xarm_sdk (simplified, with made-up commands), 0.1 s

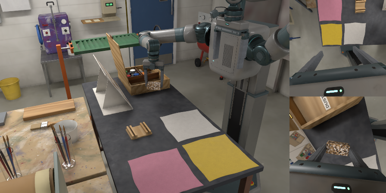R 431 -266 126, 0 0 -100, -77 64 0, 89. L 370 273 441, 0 0 -100, 0 -100 0, 128. Base. Camera 1091 976 791, -38 -80 -47, -89 45 -4
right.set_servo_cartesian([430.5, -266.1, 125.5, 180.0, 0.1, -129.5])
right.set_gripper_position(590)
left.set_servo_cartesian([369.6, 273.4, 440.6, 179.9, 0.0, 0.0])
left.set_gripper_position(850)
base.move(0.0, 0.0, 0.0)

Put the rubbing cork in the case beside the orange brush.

right.set_servo_cartesian([424.4, -319.5, 127.5, 180.2, -0.4, -138.0])
right.set_gripper_position(525)
left.set_servo_cartesian([369.5, 273.1, 440.7, 180.0, 0.0, 0.0])
base.move(-0.1, 0.1, 0.0)
